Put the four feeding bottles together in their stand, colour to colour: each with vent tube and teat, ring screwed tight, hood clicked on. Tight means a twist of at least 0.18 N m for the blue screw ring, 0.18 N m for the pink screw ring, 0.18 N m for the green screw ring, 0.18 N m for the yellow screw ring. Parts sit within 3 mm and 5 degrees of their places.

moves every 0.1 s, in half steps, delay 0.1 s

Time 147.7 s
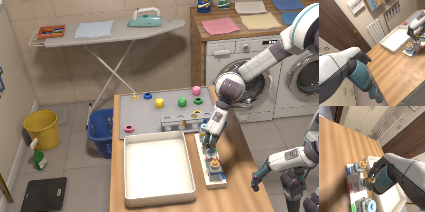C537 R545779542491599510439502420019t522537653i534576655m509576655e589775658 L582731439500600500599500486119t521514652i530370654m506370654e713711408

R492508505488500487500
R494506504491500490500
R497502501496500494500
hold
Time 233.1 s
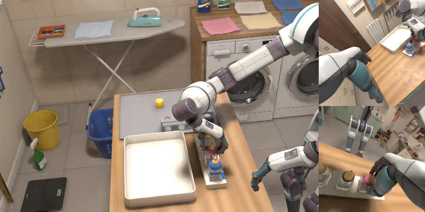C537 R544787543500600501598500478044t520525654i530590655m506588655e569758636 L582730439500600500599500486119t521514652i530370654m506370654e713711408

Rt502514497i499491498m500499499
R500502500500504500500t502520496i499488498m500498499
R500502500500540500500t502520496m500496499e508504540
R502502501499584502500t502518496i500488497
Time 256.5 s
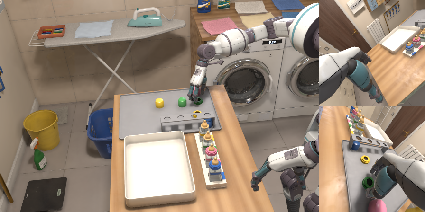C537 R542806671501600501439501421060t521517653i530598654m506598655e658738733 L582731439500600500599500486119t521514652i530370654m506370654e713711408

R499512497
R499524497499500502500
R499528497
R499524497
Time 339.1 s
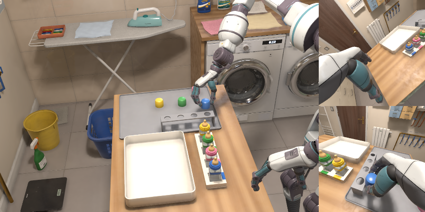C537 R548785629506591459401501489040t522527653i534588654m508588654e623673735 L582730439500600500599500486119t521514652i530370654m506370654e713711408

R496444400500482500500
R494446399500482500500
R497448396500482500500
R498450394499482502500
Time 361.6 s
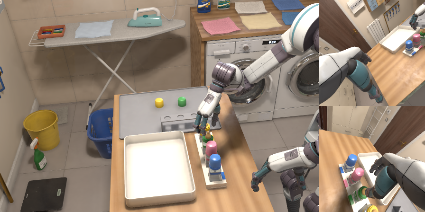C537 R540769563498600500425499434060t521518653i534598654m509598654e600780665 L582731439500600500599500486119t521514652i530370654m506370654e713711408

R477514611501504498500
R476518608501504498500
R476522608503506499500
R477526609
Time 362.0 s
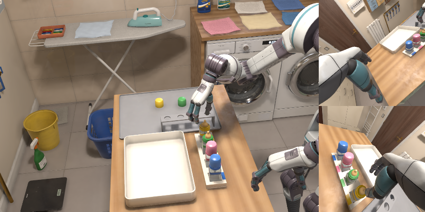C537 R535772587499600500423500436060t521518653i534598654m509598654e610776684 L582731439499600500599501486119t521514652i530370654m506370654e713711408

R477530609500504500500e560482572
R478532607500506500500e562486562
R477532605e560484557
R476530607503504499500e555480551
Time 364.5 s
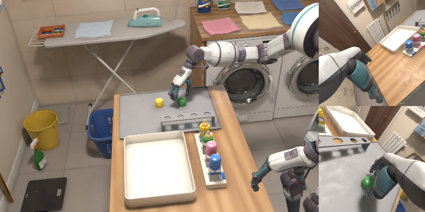C537 R518805667501600501417502445060t521518653i534598654m509598654e645768711 L582731439500600500599500486119t521514652i530370654m506370654e713711408

R500528500
R500518500
R500508500
hold
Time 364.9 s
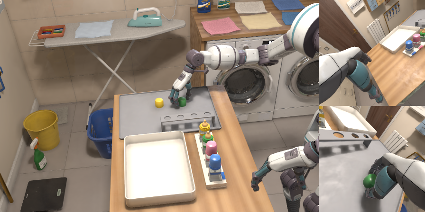C537 R518810667501600501417501445060t521518653i534598654m509598654e645770710 L582731439500600500599500486119t521514652i530370654m506370654e713711408

Rt500502500i500498500m500499500
Rt500506500i500495500m500495500
Rt500509500i500492500m500492500
Rt500511500i500490500m500489500
Rt500510500i500489500m500489500
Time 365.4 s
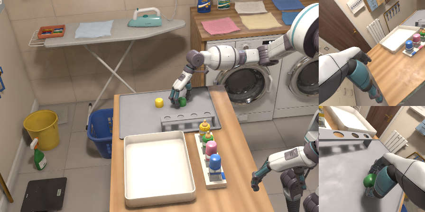C537 R518810667501600501417501445047t521524653i534592655m509592654e646770710 L582731439500600500599500486119t521514652i530370654m506370654e713711408

Rt500503500i499498500m500499500
Rt501514497i499495498m499496498
Rt503526493i498490497m499492496
R500498500t503527493i498487497m499489496
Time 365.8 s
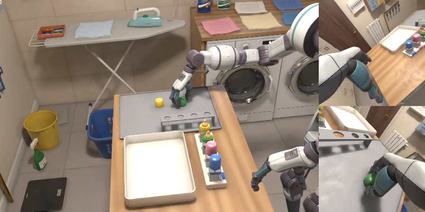C537 R518810667501600501417501445041t521527653i534589654m509589654e646770710 L582731439500600500599500486119t521514652i530370654m506370654e713711408

R500482500t502528493i498484497m500486496
R500466500t502527493i498483497
R500458500m500486496
R500462500
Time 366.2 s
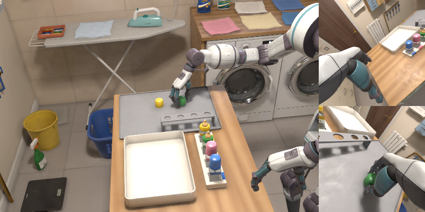C537 R518806667501600501417501445040t522528653i534589655m509588654e645768712 L582730439500600500599500486119t521514652i530370654m506370654e713711408

R500478500
R500492500
hold
hold
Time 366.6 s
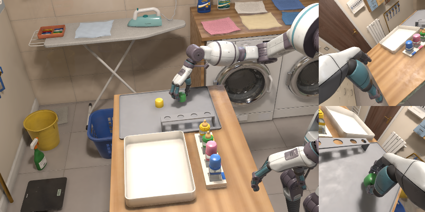C537 R518801667501600501417501445040t522528653i534589655m509588654e644767713 L582731439500600500599500486119t521514652i530370654m506370654e713711408

R504486478
R512472453498498499500e490506492
R517460427
R521458412500496500500
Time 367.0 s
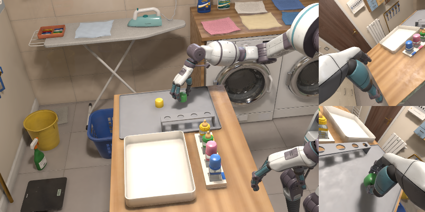C537 R520797658501600500417501444040t522528653i534589655m509588654e643768711 L582731439500600500599500486119t521514652i530370654m506370654e713711408

R523456406500496500500
R523458406500496500500
R523456406498496499500
R523456406498494499500e458506480
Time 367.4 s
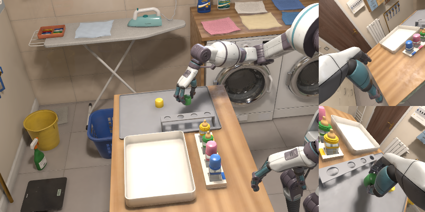C537 R525787638501600501419501442040t522528653i534589655m509588654e636768709 L582731439500600500599500486119t521514652i530370654m506370654e713711408

R523456406e455506476
R523458406499496497500e451506472
R522456408499496497500e446504468
R523458406498494499500t501528492e443506465
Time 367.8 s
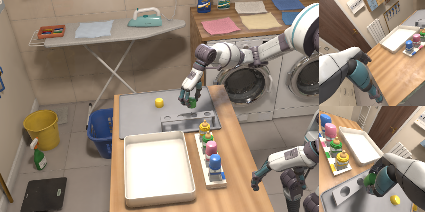C537 R530778619502600501420502439040t522528653i534589655m509588654e626769704 L582730439500600500599500486119t521514652i530370654m506370654e713711408

R523456406500494500500e440508460
R523458406
R522460403498496499500
R525472402498494499500
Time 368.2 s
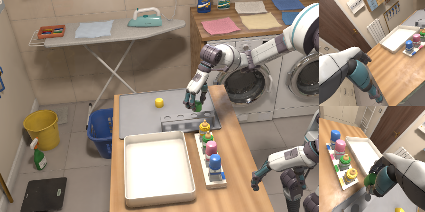C537 R535769599502600501422502437040t521528653i534589655m509588654e613770694 L582730439500600500599500486119t521514652i530370654m506370654e713711408

R526480399498494499500
R524488398498494499500e455526423
R524500398498494499500
R523512402496494499500
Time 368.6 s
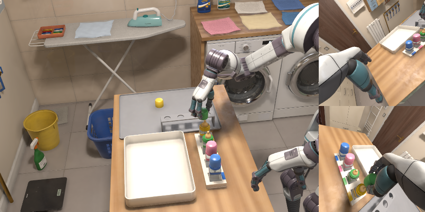C537 R540767577502600501425502434040t521528653i534589655m509588654e602775678 L582731439500600500599500486119t521514652i530370654m506370654e713711408

R519532417
R514552441497498501500
R507558471
R503550493
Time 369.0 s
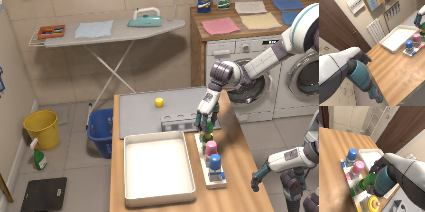C537 R543776564502600500426502432040t521528653i534589655m509588654e603780670 L582731439500600500599500486119t521514652i530370654m506370654e713711408

R499528502
hold
hold
hold
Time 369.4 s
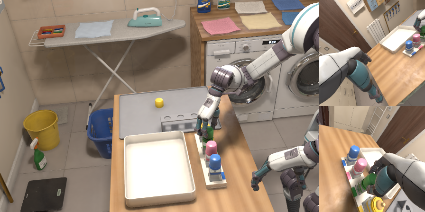C537 R543779564502600499426501432040t521528653i534589655m509588654e605781671 L582730439500600500599500486119t521514652i530370654m506370654e713711408

hold
hold
R499510502
R499518504496500499500
R499524502
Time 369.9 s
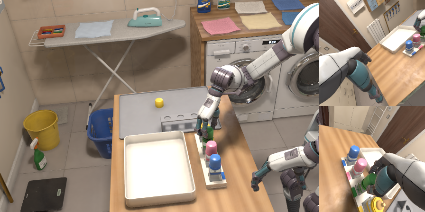C537 R543781564502600499426501432040t521528653i534589655m509588654e607782672 L582731439500600500599500486119t521514652i530370654m506370654e713711408

R500522500
R500514500
hold
hold
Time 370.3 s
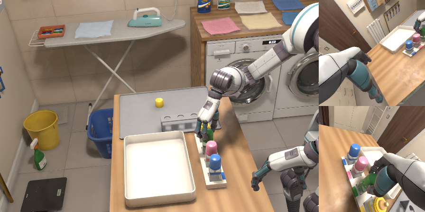C537 R543783564502600497426500432040t521528653i534589655m509588654e608782672 L582730439500600500599500486119t521514652i530370654m506370654e713711408

hold
R500500500500500500500
R500492500499500502500
R500492500
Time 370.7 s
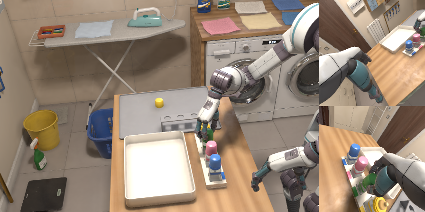C537 R543783564502600497426500432040t521528653i534589655m509588654e608782672 L582731439500600500599500486119t521514652i530370654m506370654e713711408

hold
R500496500
R500498500
hold
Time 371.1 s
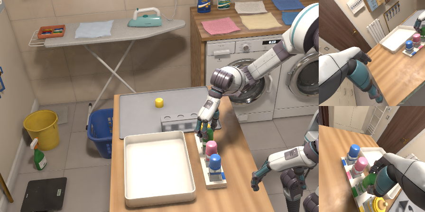C537 R543782564502600497426499432040t521528653i534589655m509588654e608782672 L582730439500600500599500486119t521514652i530370654m506370654e713711408

hold
R500506500t503532491i498481495m500484495
R500510500502500501500t502525493i499486496m500488496
Rt501509498i499495499m500496499
Rt500499500i500501500m499500500
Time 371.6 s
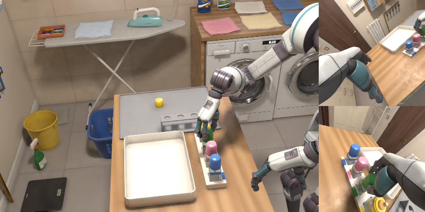C537 R543783564502600498426499432039t521528653i534588655m509588654e608782672 L582731439500600500599500486119t521514652i530370654m506370654e713711408

Rm500501500
Ri500501500m500501500
Rt500500499i499501500m500501500
Rt500498500i499503500m500503500
Rt500493500i499507500m500507500
Rt501493501
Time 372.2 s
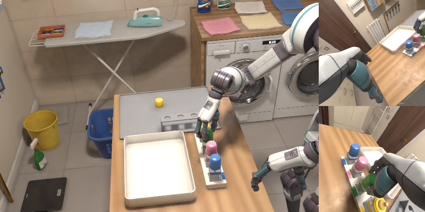C537 R543783564501600498426499432047t520525653i533592655m508592655e608782672 L582731439500600500599500486119t521514652i530370654m506370654e713711408

Rt501496501i500503500m500503500
R500496500t501499500
R500478500t500498500i501501500m500502500
R499458502t500498500
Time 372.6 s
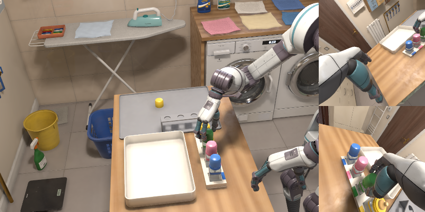C537 R543783564501600498426500432056t521520653i533597655m509596655e607782672 L582731439500600500599500486119t521514652i530370654m506370654e713711408

R491444518
R481444538
R465460564500504500500
R454480581e506476547
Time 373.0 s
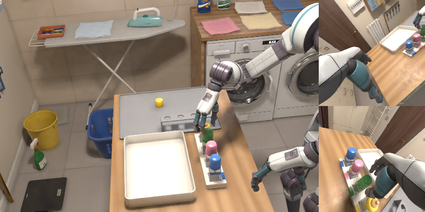C537 R540771569501600498426499432060t521518653i534598655m509599655e603777676 L582731439500600500599500486119t521514652i530370654m506370654e713711408

R450502592501504498500
R450514592503504499500
R448522591503506499500
R449526590502506501500
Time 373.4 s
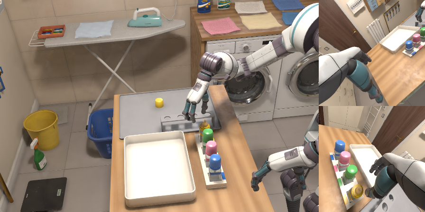C537 R530772588502600499424500435060t521518653i534598655m509599655e608772688 L582730439499600500599500486119t521514652i530370654m506370654e713711408

R449528588
R450528590502504501500e530486539
R450526590502506501500
R450526590
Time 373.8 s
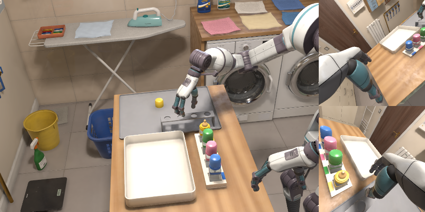C537 R519778608502600499422501437060t521518653i534598655m509599655e614768697 L582730439499600500599501486119t521514652i530370654m506370654e713711408

R450528590502504501500
R449528590502504501500
R449526590501506503500
R450528590
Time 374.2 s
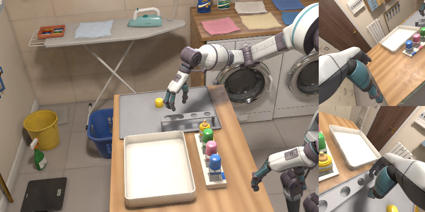C537 R508784627502600500420501440060t521518653i534598655m509599655e617764703 L582731439499600500599500486119t521514652i530370654m506370654e713711408

R450528590502504501500e506492513
R450526590502504501500
R451528588502504501500
R449526590502504501500
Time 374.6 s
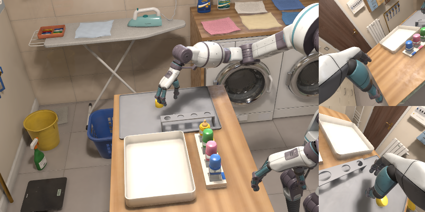C537 R498790646501600500419501442060t521518653i534598655m509599655e617762706 L582731439500600500599500486119t521514652i530370654m506370654e713711408

R450528590502506501500
R452528586
R463532563
R479536539502502501500
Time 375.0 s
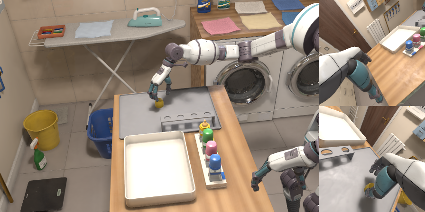C537 R487795664501600500417501444060t521518653i534598655m509599655e614759706 L582731439500600500599500486119t521514652i530370654m506370654e713711408

R492526516
hold
R500498500
hold
